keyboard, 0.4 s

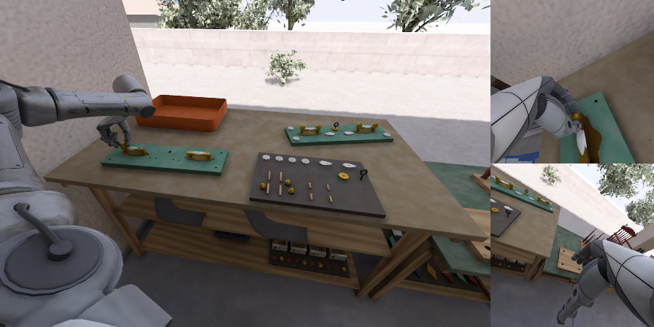R 613 229 83, 0 100 0, 49 0 87, 104, tips 9 -10 133, 25 112 135, 7 113 135, -11 113 131. L -486 416 647, 0 100 0, 99 0 10, 21, tips 15 -32 134, 25 -69 135, 7 -70 135, -11 -44 71. Base. Head 29 39. Camera 484, 0 63 78, 100 0 0

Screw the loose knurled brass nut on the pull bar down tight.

L> x9 thumb 0 0 -1 index 0 7 0 middle 0 6 0
